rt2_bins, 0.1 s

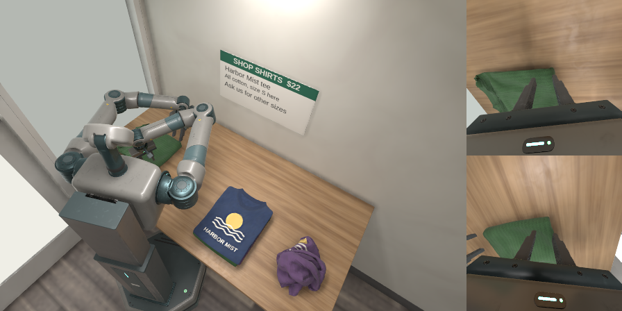R 381 109 90, 21 9 -97, -72 68 -10, 43. L 597 18 83, -9 21 -97, -37 -91 -16, 43. Base. Camera -435 -523 1319, 62 11 -78, 23 -97 4

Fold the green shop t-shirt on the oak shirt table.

0 128 127 127 130 129 116 169 127 127 127 128 128 128 169 128 128 128
